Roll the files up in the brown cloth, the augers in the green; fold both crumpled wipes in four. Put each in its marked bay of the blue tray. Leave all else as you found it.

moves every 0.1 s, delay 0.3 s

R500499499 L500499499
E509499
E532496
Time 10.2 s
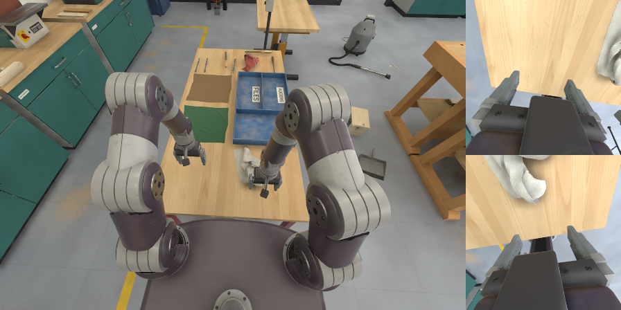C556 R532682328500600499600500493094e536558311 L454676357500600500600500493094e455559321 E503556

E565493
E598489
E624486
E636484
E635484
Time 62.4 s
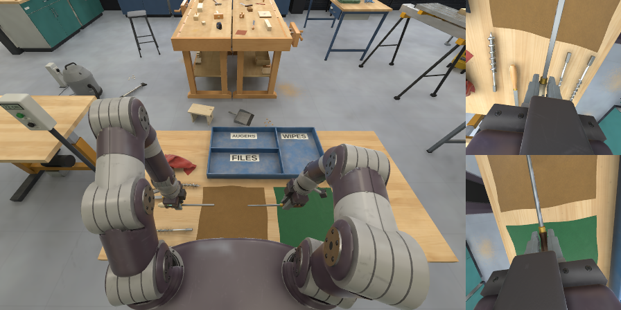C552 R555690327473596488500512599019e558576298 L441690329500600500499500400019e443563320 E500552

hold
hold
L509502501
L521506505
L534510508
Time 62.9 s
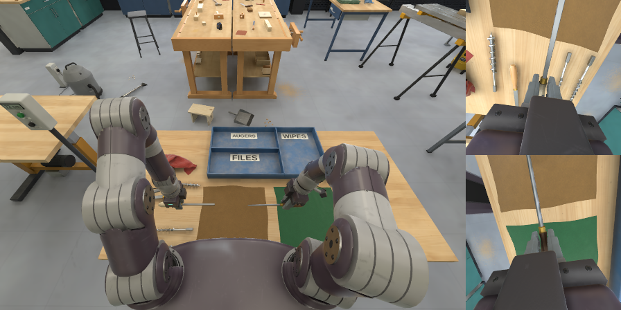C552 R555690328473596488500512599019e559576299 L442690330500600500499500400019e444563321 E500552

L542513510
L546514511
L546513513
L546512513
L546512513
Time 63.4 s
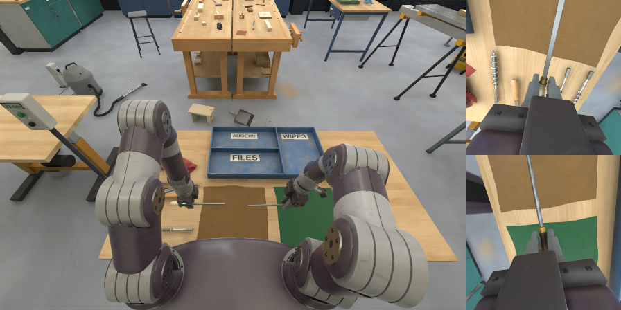C552 R555690328474596488500512599019e559576300 L455695333500600500499500400019e456568326 E500552

L547513513
L545513512
L532515508
L517518503
L509519501
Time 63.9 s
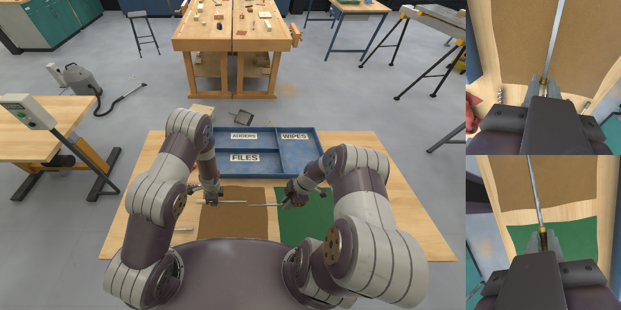C552 R555690328474596488500512599019e559576300 L480703339500600499499499400019e477577328 E500552

L507519501
L506515500
L504510499
L502505499
hold
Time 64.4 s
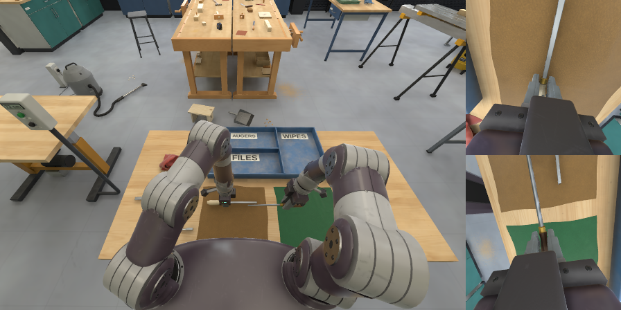C552 R555690328474596488500512599019e559576300 L491713342500600500499500400019e485587328 E500552

hold
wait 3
L498498500
hold
L499499499
hold
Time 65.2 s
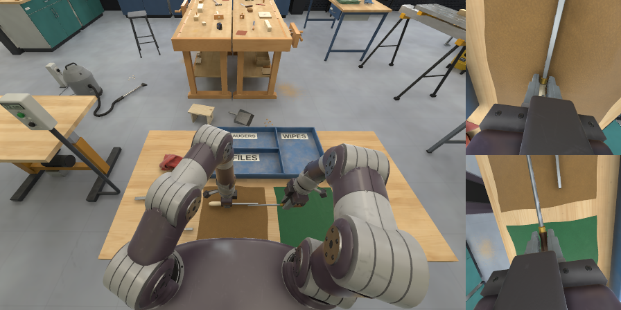C552 R555690328473596488500512599019e559576300 L492716342500600500499500400019e486591329 E500552

hold
L499499499500500500515
hold
hold
hold
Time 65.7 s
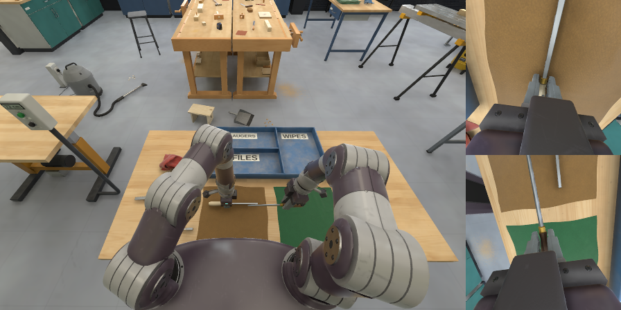C552 R555690328473596488500512599019e559576300 L492716342500600500499500400019e486590329 E500552

hold
hold
L500486499
L500473499
L499468499
L499471499
